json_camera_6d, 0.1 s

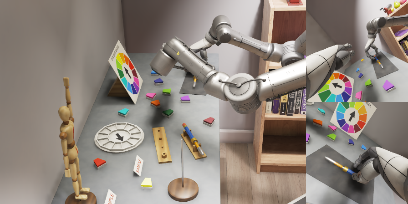R 202 -155 2102, 5 86 50, -98 -6 20, 19, tips 16 35 133, 25 70 135, 6 71 135, -12 69 131. L 81 -134 1853, 11 48 87, -8 88 -47, 40, tips 30 -104 101, 29 -155 104, 4 -166 110, -19 -156 105. Base. Camera 1025, -5 -85 -52
{"right": {"position": [0.202, -0.155, 2.102], "rotation": [-0.202, 0.499, -0.843, -0.978, -0.059, 0.200], "gripper": 0.019, "thumb": [0.016, 0.035, 0.133], "index": [0.025, 0.070, 0.135], "middle": [0.006, 0.071, 0.135], "ring": [-0.012, 0.069, 0.131]}, "left": {"position": [0.081, -0.134, 1.853], "rotation": [0.991, 0.016, -0.132, -0.077, 0.878, -0.473], "gripper": 0.040, "thumb": [0.030, -0.104, 0.101], "index": [0.029, -0.155, 0.104], "middle": [0.004, -0.166, 0.110], "ring": [-0.019, -0.156, 0.105]}, "base": [0.000, 0.000, 0.000]}

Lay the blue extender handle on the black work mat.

{"right": {"position": [0.200, -0.196, 2.078], "rotation": [-0.202, 0.499, -0.843, -0.978, -0.058, 0.200], "gripper": 0.028, "thumb": [0.015, 0.028, 0.135], "index": [0.025, 0.073, 0.136], "middle": [0.006, 0.073, 0.136], "ring": [-0.012, 0.074, 0.131]}, "left": {"position": [0.081, -0.134, 1.852], "rotation": [0.991, 0.016, -0.132, -0.077, 0.878, -0.473], "gripper": 0.040, "thumb": [0.030, -0.105, 0.101], "index": [0.029, -0.155, 0.104], "middle": [0.004, -0.166, 0.110], "ring": [-0.019, -0.157, 0.105]}, "base": [0.000, 0.000, 0.000]}
